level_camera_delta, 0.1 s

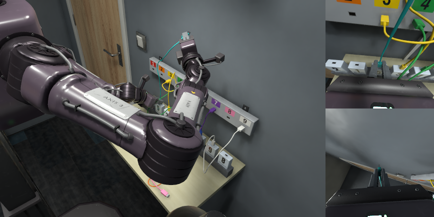R 83 322 793, -9 -22 97, 29 93 24, 8. L -17 682 888, 63 59 51, 63 -1 -78, 11. Base. Camera 796, 0 63 77, 100 0 0

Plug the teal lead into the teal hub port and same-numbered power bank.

R501500501500500500492 L500504500499500502489 B500500500
